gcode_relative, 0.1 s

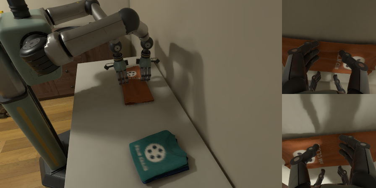R 592 -108 46, -10 1 -99, -30 -96 2, 54, tips 0 -37 145, 23 35 147, 0 35 147, -23 36 146. L 458 -67 48, 9 -5 -99, 31 95 -2, 54, tips 0 37 145, 23 -35 147, 0 -35 147, -23 -35 147. Base. Camera 105 -899 666, 39 66 -64, 86 -52 -1

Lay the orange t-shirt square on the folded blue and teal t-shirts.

T1 G91 G1 X0.1 Y0.0 Z-1.5 A-0.1 B-0.2 C0.0 S55.0
T2 G91 G1 X-0.1 Y0.0 Z-1.4 A0.1 B0.3 C0.0 S54.8
